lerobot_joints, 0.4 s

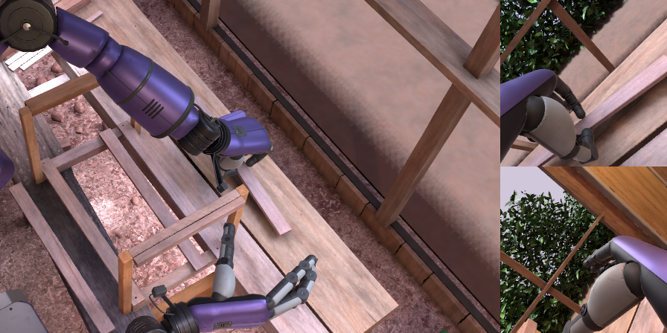R joints 14 27 -18 137 -27 -57 133, 784 -315 256, 87 50 -1, 50 -86 4, 168, tips 26 -19 216, 37 182 218, 7 183 219, -22 184 213, -49 181 180. L joints 124 -7 -144 74 82 -39 86, 970 -1 36, 8 13 -99, -99 8 -7, 14, tips 30 -53 196, 30 -109 197, 11 -79 109, -17 -75 98, -39 -73 89. Torso joints 284. Camera 176 -742 1644, 42 37 -83, 79 -59 13
{"right_j1.pos": 14.1, "right_j2.pos": 27.0, "right_j3.pos": -18.0, "right_j4.pos": 136.9, "right_j5.pos": -27.3, "right_j6.pos": -56.6, "right_j7.pos": 132.6, "right_grip.pos": 100, "right_thumb_x.pos": 26.2, "right_thumb_y.pos": -18.5, "right_thumb_z.pos": 216.2, "right_index_x.pos": 36.8, "right_index_y.pos": 182.3, "right_index_z.pos": 218.3, "right_middle_x.pos": 7.0, "right_middle_y.pos": 183.1, "right_middle_z.pos": 219.3, "right_ring_x.pos": -21.9, "right_ring_y.pos": 183.8, "right_ring_z.pos": 212.8, "right_little_x.pos": -49.1, "right_little_y.pos": 180.7, "right_little_z.pos": 180.0, "left_j1.pos": 123.7, "left_j2.pos": -7.0, "left_j3.pos": -144.2, "left_j4.pos": 74.2, "left_j5.pos": 82.3, "left_j6.pos": -39.4, "left_j7.pos": 85.8, "left_grip.pos": 9, "left_thumb_x.pos": 29.6, "left_thumb_y.pos": -53.4, "left_thumb_z.pos": 195.5, "left_index_x.pos": 30.0, "left_index_y.pos": -109.3, "left_index_z.pos": 197.3, "left_middle_x.pos": 11.4, "left_middle_y.pos": -78.6, "left_middle_z.pos": 109.5, "left_ring_x.pos": -17.3, "left_ring_y.pos": -75.0, "left_ring_z.pos": 98.0, "left_little_x.pos": -38.9, "left_little_y.pos": -73.4, "left_little_z.pos": 89.1, "t1.pos": 284.2}

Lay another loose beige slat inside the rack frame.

{"right_j1.pos": 14.0, "right_j2.pos": 27.0, "right_j3.pos": -18.0, "right_j4.pos": 136.9, "right_j5.pos": -27.3, "right_j6.pos": -56.6, "right_j7.pos": 132.7, "right_grip.pos": 100, "right_thumb_x.pos": 26.1, "right_thumb_y.pos": -18.5, "right_thumb_z.pos": 216.2, "right_index_x.pos": 36.9, "right_index_y.pos": 182.3, "right_index_z.pos": 218.3, "right_middle_x.pos": 6.9, "right_middle_y.pos": 183.1, "right_middle_z.pos": 219.3, "right_ring_x.pos": -22.0, "right_ring_y.pos": 183.8, "right_ring_z.pos": 212.8, "right_little_x.pos": -49.1, "right_little_y.pos": 180.7, "right_little_z.pos": 180.0, "left_j1.pos": 129.5, "left_j2.pos": -1.9, "left_j3.pos": -145.0, "left_j4.pos": 86.5, "left_j5.pos": 74.0, "left_j6.pos": -35.8, "left_j7.pos": 91.2, "left_grip.pos": 0, "left_thumb_x.pos": 30.6, "left_thumb_y.pos": -65.9, "left_thumb_z.pos": 191.0, "left_index_x.pos": 32.0, "left_index_y.pos": -97.1, "left_index_z.pos": 191.9, "left_middle_x.pos": 11.4, "left_middle_y.pos": -78.6, "left_middle_z.pos": 109.4, "left_ring_x.pos": -17.5, "left_ring_y.pos": -75.4, "left_ring_z.pos": 97.5, "left_little_x.pos": -37.6, "left_little_y.pos": -73.3, "left_little_z.pos": 89.7, "t1.pos": 284.4}
